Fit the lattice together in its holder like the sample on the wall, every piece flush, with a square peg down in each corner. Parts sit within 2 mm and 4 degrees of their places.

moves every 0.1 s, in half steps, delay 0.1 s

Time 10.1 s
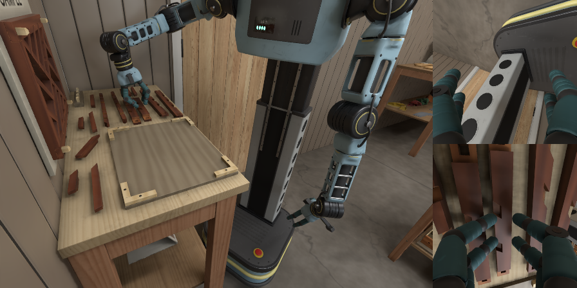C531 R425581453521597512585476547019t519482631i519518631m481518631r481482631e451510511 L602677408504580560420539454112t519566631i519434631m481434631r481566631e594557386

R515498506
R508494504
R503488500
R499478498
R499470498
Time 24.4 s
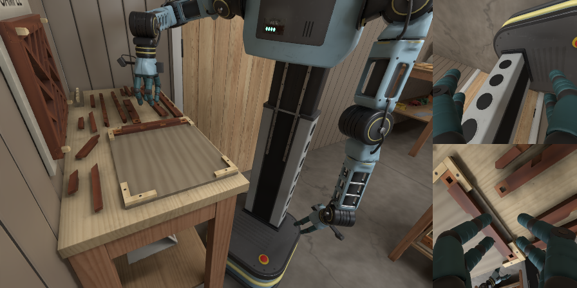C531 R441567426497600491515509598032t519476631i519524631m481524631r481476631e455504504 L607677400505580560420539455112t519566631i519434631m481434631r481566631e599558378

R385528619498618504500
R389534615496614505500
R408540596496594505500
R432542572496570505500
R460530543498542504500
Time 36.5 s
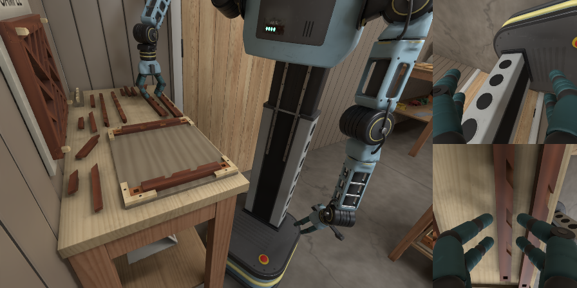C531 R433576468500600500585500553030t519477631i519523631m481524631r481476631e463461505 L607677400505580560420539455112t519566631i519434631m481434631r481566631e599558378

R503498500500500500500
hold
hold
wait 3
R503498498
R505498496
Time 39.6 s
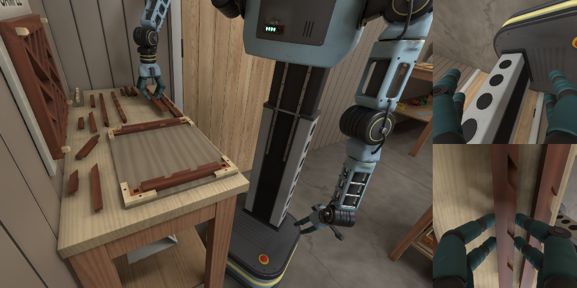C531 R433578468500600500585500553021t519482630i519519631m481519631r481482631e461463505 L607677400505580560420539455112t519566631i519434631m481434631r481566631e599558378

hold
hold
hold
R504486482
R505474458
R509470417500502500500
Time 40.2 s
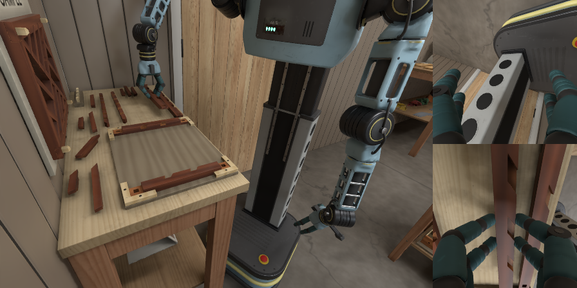C531 R433576467500600500585500553021t519482630i519519631m481519631r481482631e463461505 L607677400505580560420539455112t519566631i519434631m481434631r481566631e599558378

R513474382
R516484357
R516490344500502500500
R517494338
R517496338498504501500
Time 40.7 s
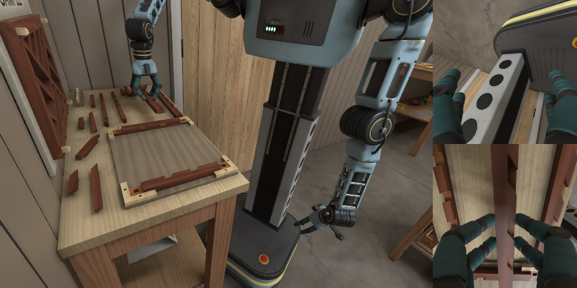C531 R436572441501600501585499552021t519482630i519519631m481519631r481482630e452477501 L607677400505580560420539455112t519566631i519434631m481434631r481566631e599558378

R517496338
R517496338497504502500e468690403
R518496337e481666373 Le500500500
R520496336498502501500
R520496336498502501500
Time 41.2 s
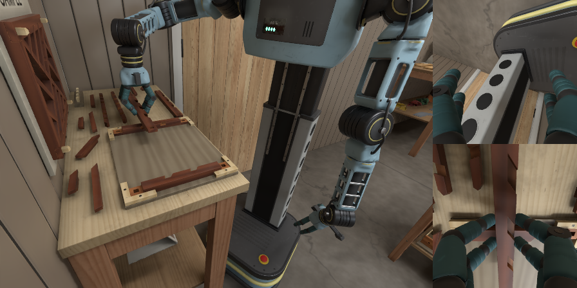C531 R438571408501600500587499550021t519482630i519519631m481519631r481482630e445514481 L607677400505580560420539455112t519566631i519434631m481434631r481566631e599558378

R520496336
R521502340
R520508349498502504500
R516518377
R512524410
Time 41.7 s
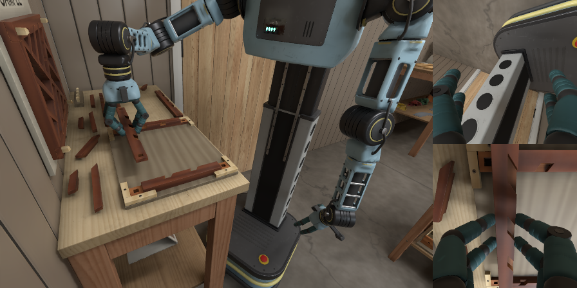C531 R441572378501600500587499549021t519482630i519519631m481519631r481482630e447524454 L607677400505580560420539455112t519566631i519434631m481434631r481566631e599558378

R507520450
hold
hold
hold
hold
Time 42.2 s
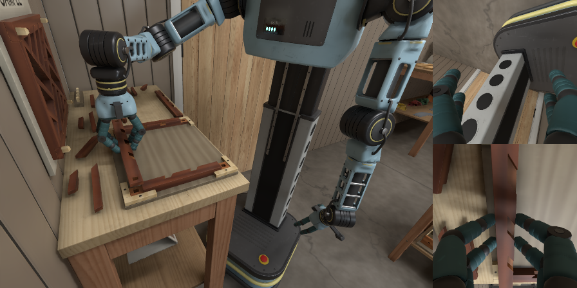C531 R443575366500600500588500548021t519482630i519519631m481519631r481482630e451525442 L607677400505580560420539455112t519566631i519434631m481434631r481566631e599558378

Ri500484494m500483493r500514495
hold
hold
R500500503
hold
hold
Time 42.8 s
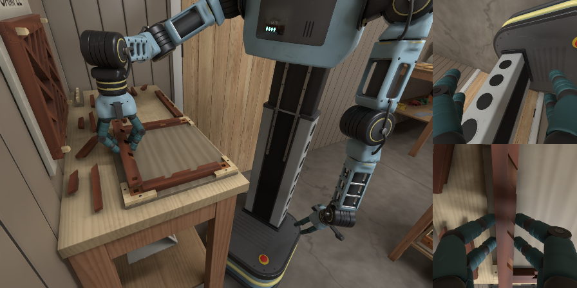C531 R443575366500600499588501548021t519482630i519519631m481519631r481482631e451525443 L607677400505580560420539455112t519566631i519434631m481434631r481566631e599558378

hold
R501500504
R499502506502498499500
R499506506
R500510503
R501514502
R503516500
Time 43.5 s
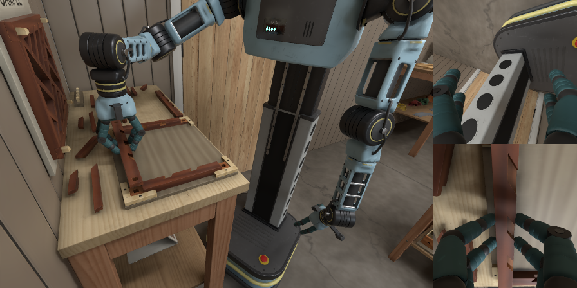C531 R442576367500600500587500549021t519482630i519519631m481519631r481482631e451525443 L607677400505580560420539455112t519566631i519434631m481434631r481566631e599558378

R501514502
R501512502
R500510503
R498508501
R499504498
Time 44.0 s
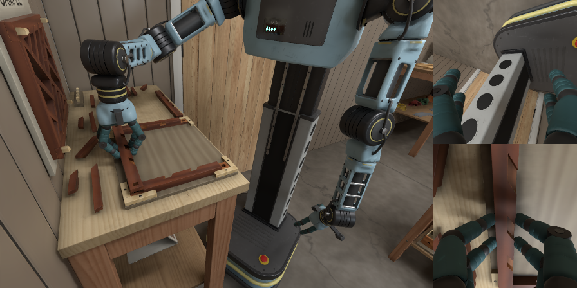C531 R442580367500600500587500549021t519482630i519519631m481519631r481482631e451526443 L607677400505580560420539455112t519566631i519434631m481434631r481566631e599558378

R502502496
R502504499
R501506502
R501508504
R501508504
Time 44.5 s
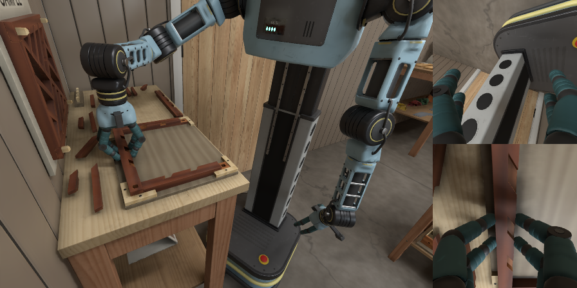C531 R442581366500600500587500549021t519482630i519519631m481519631r481482631e451526442 L607677400505580560420539455112t519566631i519434631m481434631r481566631e599558378

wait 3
Rt500505499i500492498m500492498r500507498
Rt500501500i500501500m500501500r500501500
Rt500498500i500502500m500502500r500498500
Rt500496500i500504500m500504500r500496500
hold
hold
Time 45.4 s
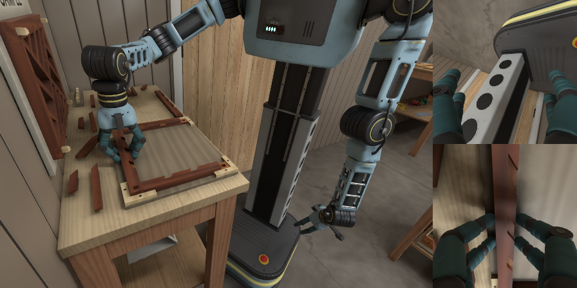C531 R442582367500600500587500549025t519480631i519521631m481521631r481480631e452527443 L607677400505580560420539455112t519566631i519434631m481434631r481566631e599558378

Rt500498500r500498500
Rm500501500
R503490500
R501474502t500499500
R501468502
R501476502i500501500
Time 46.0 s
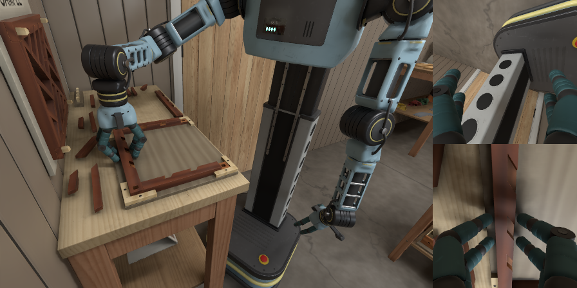C531 R442581367500600500587500549031t519476631i519523631m481523631r481477631e451526443 L607677400505580560420539455112t519566631i519434631m481434631r481566631e599558378

R503488500
hold
hold
hold
R501494502 L500494500e500496500
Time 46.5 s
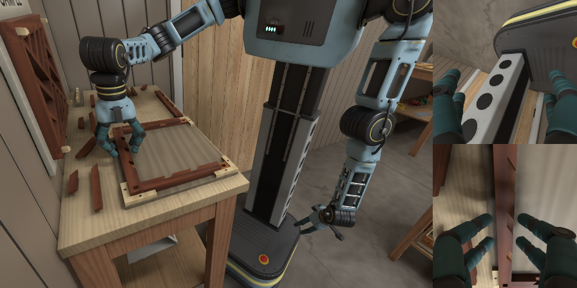C531 R442578367500600500587500549032t519476631i519524631m481524631r481476631e451525443 L607677400505580560420539455112t519566631i519434631m481434631r481566631e599558378

R501480502e502484499 L500482500e500482500
R501462502e502466499 L500464500e490464497
R501448502e500454500 L501448502e478450494
R501444502e500446500 L501442502e485444497
R501452502e502450499 L501450502e510450503
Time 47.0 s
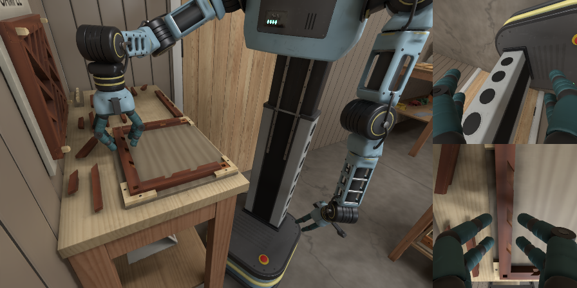C531 R442572367500600500587500549032t519476631i519524631m481524631r481476631e451521443 L607671399505580560420539455112t519566631i519434631m481434631r481566631e598553378

R501470502e502466499 L501468502e519468505
Le515484503
hold
hold
hold
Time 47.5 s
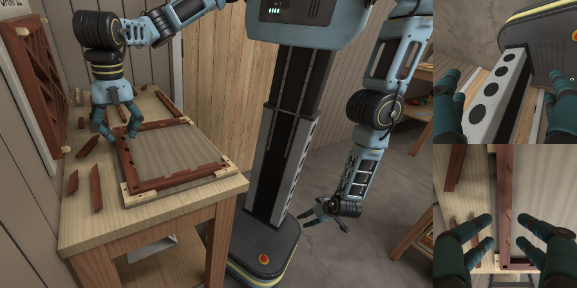C531 R442567367500600500587500549032t519476631i519524631m481524631r481476631e451515443 L607666400505580560420539455112t519566631i519434631m481434631r481566631e599547378

hold
R503486520
R506478544i500499500
R507476585
R509482620500502500500
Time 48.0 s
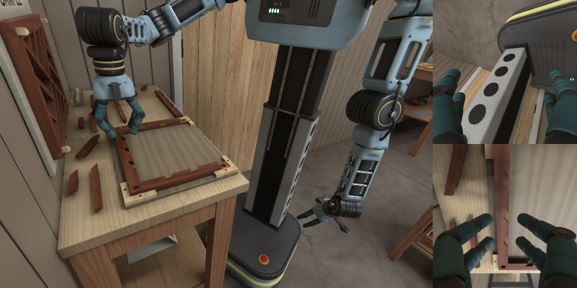C531 R442565370500600500587500549032t519476631i519524631m481524631r481476631e450514445 L607666399505580560420539455112t519566631i519434631m481434631r481566631e599547378

R511492648
R512500660
R514506666
R514510666
R514512666
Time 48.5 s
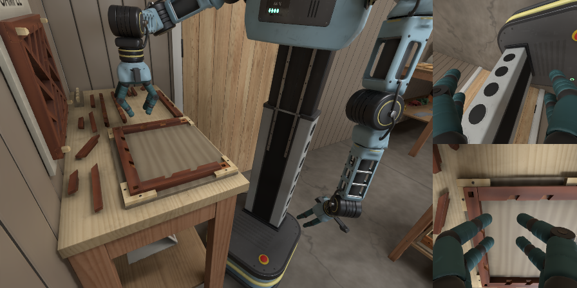C531 R444564400499600499588501548031t519476631i519523631m481524631r481476631e446509474 L607666400505580560420539455112t519566631i519434631m481434631r481566631e599547378

R514512666
R516512665
R516514665
R516514665
R514516666
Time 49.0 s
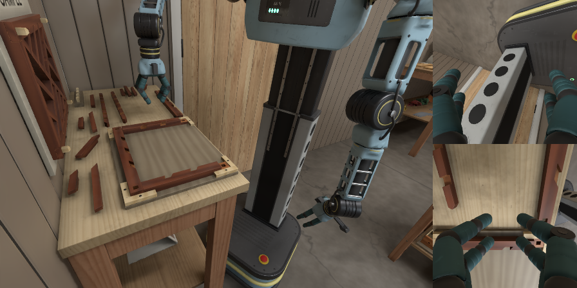C531 R447568434499600500587501549031t519476631i519523631m481524631r481476631e449477498 L607666400505580560420539455112t519566631i519434631m481434631r481566631e599547378

R514522663500502497500
R513528654
R510534628
R509534594
R506526554
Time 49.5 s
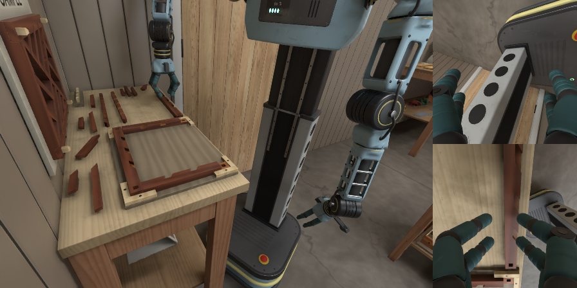C531 R449574465500600499588500548031t519476631i519523631m481524631r481476631e457452500 L607666400505580560420539455112t519566631i519434631m481434631r481566631e599547378

R504514525
hold
hold
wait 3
R502498496
hold
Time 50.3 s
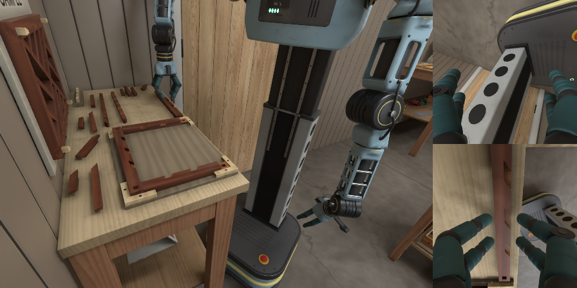C531 R449576470501600500588499548031t519476631i519523631m481524631r481476631e457452500 L607666400505580560420539455112t519566631i519434631m481434631r481566631e599547378

hold
hold
hold
R500514500500500503500
R500526500
R500534500
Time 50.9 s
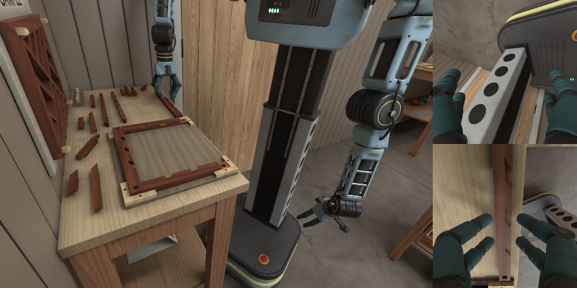C531 R449577469500600500588500548031t519476631i519523631m481524631r481476631e457452500 L607666400505580560420539455112t519566631i519434631m481434631r481566631e599547378

R500534500
R500526500
R502518499t500505500i500496500m500495500r500505500
R502510499
R503506500i500496500r500505500
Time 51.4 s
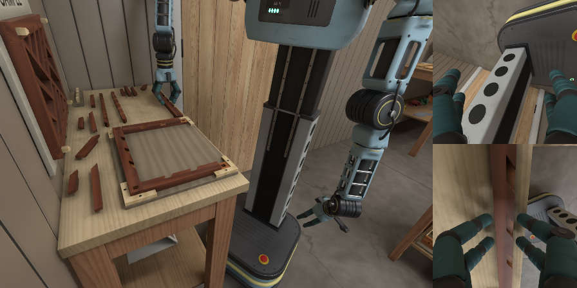C531 R449583469500600500588500548030t519477631i519523631m481523631r481477631e455459501 L607666400505580560420539455112t519566631i519434631m481434631r481566631e599547378

Rt500505500i500496500m500496500r500505500
Rt500499500i500499500m500501500r500500499
Rt500504499i500495498m500494498r500506498
Rt500507497i500488496m500488496r500512496
R503492500t500511496i500484494m500483494r500517494
R502484499
R502472499
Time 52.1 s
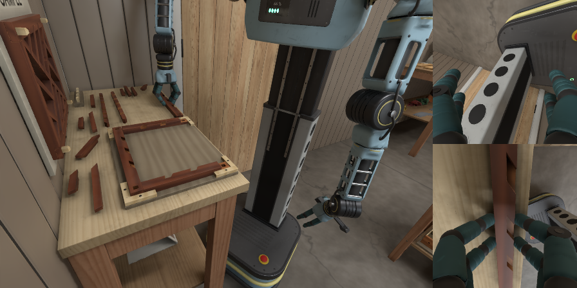C531 R449584469500600500588500548021t519481630i519519630m481519631r481481631e454460501 L607666400505580560420539455112t519566631i519434631m481434631r481566631e599547378

R500464500
R503462500
R503468500
R503478500
hold
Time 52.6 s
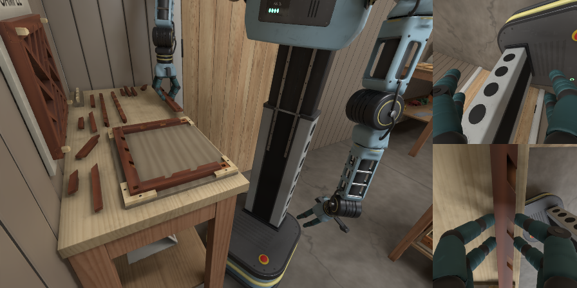C531 R449577469499600500588501548021t519482630i519519630m481519631r481482631e457453501 L607666400505580560420539455112t519566631i519434631m481434631r481566631e599547378

hold
hold
R507488490500486500500
R515476476500468500500
R528472451500440500500
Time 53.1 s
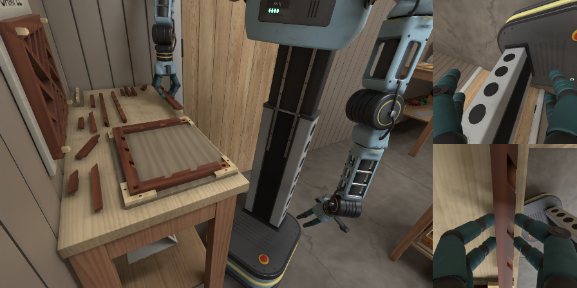C531 R449576468500600500586501551021t519482630i519519630m481519631r481482631e457452500 L607666400505580560420539455112t519566631i519434631m481434631r481566631e599547378

R539474430499416498500
R547482413499398498500
R551490405499390498500
R551496403499388498500
R551498403499388498500
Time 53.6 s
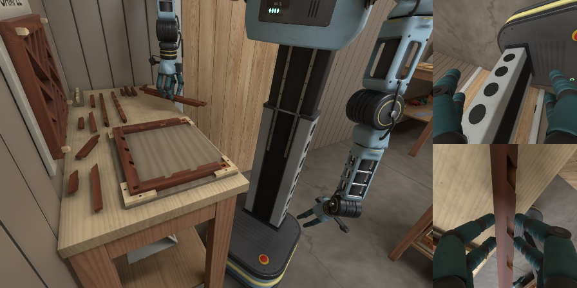C531 R457572453501600500539500592021t519482630i519519630m481519631r481482631e455454498 L607666400505580560420539455112t519566631i519434631m481434631r481566631e599547378

R552496404499388498500
R554496403497388500500
R554496403497388500500
R554496403497388500500
R551496403497388500500
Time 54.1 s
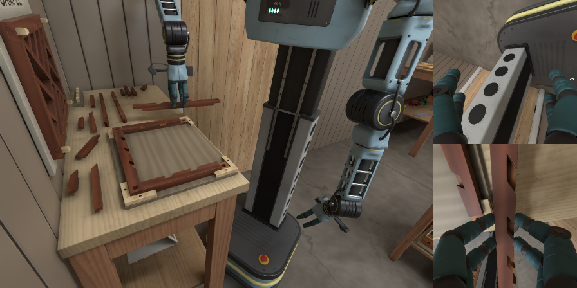C531 R468571433502600501460500592021t519482630i519519630m481519631r481482631e449477498 L607666400505580560420539455112t519566631i519434631m481434631r481566631e599547378

R554498403500388500500
R556498402500388500500
R556498402500388500500
R556496402497386500500
R556496402497386500500
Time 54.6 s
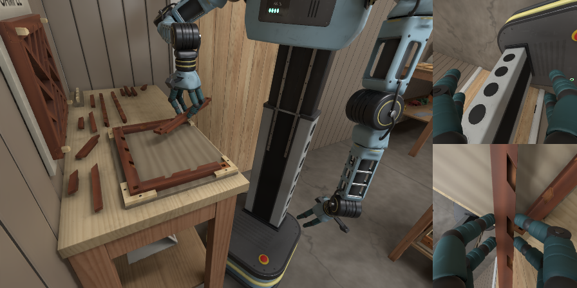C531 R478571413502600502406501535021t519482630i519519630m481519631r481482631e452513486 L607666400505580560420539455112t519566631i519434631m481434631r481566631e599547378

R554502406497388500500
R551508413497394500500
R542518430498412501500
R531522448498434501500
R519518473499462498500
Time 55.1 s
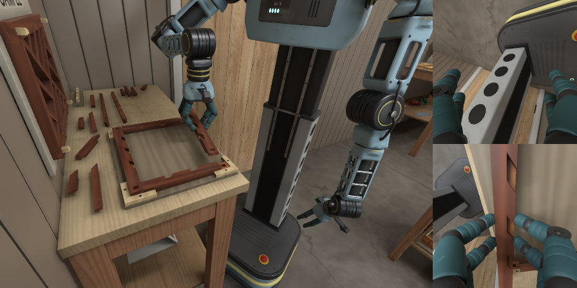C531 R489574394500600503409501459021t519482630i519519630m481519631r481482631e455524461 L607666399505580560420539455112t519566631i519434631m481434631r481566631e599547378

R509510488499482498500
hold
hold
hold
hold
hold
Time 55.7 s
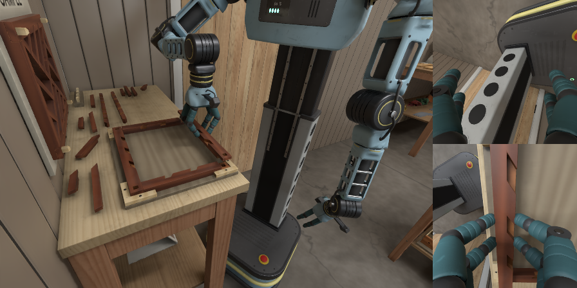C531 R490575392500600502413501451021t519482630i519519630m481519631r481482631e456525459 L607666400505580560420539455112t519566631i519434631m481434631r481566631e599547378

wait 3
R501506504498500501500
R501512504496500501500
R501518504
R501518502
R501516502
R503514500
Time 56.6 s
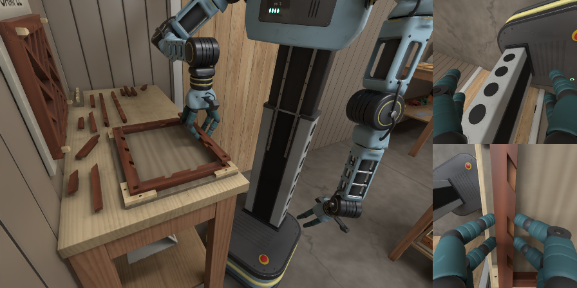C531 R489578392500600500413500452021t519482630i519519630m481519631r481482631e456525461 L607666400505580560420539455112t519566631i519434631m481434631r481566631e599547378

R506510501
R507506502
R505504504
R502504506
R501506504
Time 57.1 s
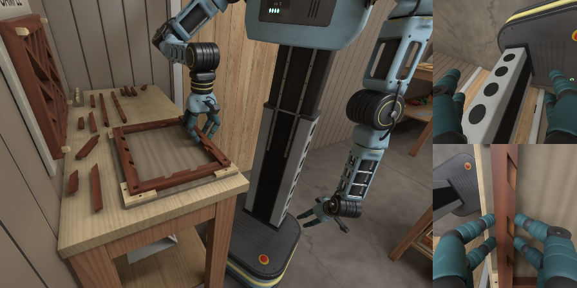C531 R490580392500600500413500452021t519482630i519519630m481519631r481482631e456526461 L607666400505580560420539455112t519566631i519434631m481434631r481566631e599547378

R501506502
R501508502
hold
R501504502
R501502502
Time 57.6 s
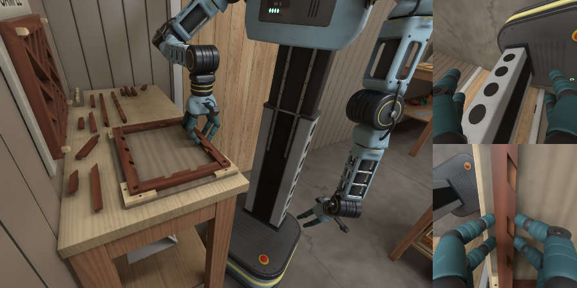C531 R490581392500600500413500452021t519482630i519519630m481519631r481482631e456526461 L607666400505580560420539455112t519566631i519434631m481434631r481566631e599547378

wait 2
Rt500506498i500488496m500488496r500512496
Rt500502500i500496499m500496499r500504499
Rt500499500i500501500m500501500r500499500
Rt500497500i500503500m500503500r500497500
Rt500497500i500503500m500503500r500497500
hold
Rt500499500r500498500
Rt500499500i500501500m500502500r500498500
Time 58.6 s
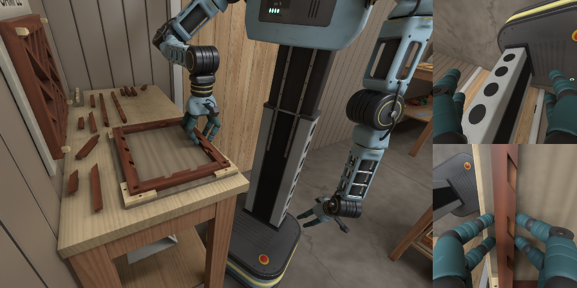C531 R490582392500600500413500451028t519478631i519522631m481522631r481478631e456526461 L607666400505580560420539455112t519566631i519434631m481434631r481566631e599547378

R501496502t500498500i500501500
R501484502i500501500
R498468504t500504500i500496500m500495500r500505500
R484460512t500504500m500495500r500505500
R467460526
R431468551t500501500i500499500r500502500
